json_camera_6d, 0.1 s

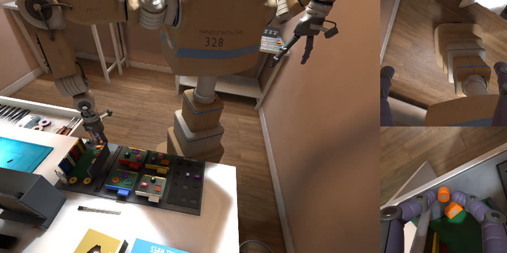R -404 66 791, -11 68 72, 78 51 -37, 18, tips 0 -17 146, 0 18 147. L 351 -228 615, -11 68 72, -92 21 -33, 126, tips 0 75 146, 0 -74 147. Base. Camera 689, 11 -68 -72
{"right": {"position": [-0.404, 0.066, 0.791], "rotation": [0.619, -0.522, 0.586, 0.778, 0.511, -0.365], "gripper": 0.018, "thumb": [0.000, -0.017, 0.146], "index": [0.000, 0.018, 0.147]}, "left": {"position": [0.351, -0.228, 0.615], "rotation": [0.375, 0.702, -0.605, -0.921, 0.207, -0.330], "gripper": 0.126, "thumb": [0.000, 0.075, 0.146], "index": [0.000, -0.074, 0.147]}, "base": [0.000, 0.000, 0.000]}

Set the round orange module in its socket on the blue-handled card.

{"right": {"position": [-0.404, 0.068, 0.792], "rotation": [0.619, -0.522, 0.587, 0.778, 0.511, -0.365], "gripper": 0.000, "thumb": [0.000, -0.011, 0.146], "index": [0.000, 0.012, 0.147]}, "left": {"position": [0.351, -0.228, 0.615], "rotation": [0.375, 0.702, -0.606, -0.921, 0.207, -0.330], "gripper": 0.126, "thumb": [0.000, 0.075, 0.146], "index": [0.000, -0.074, 0.147]}, "base": [0.000, 0.000, 0.000]}
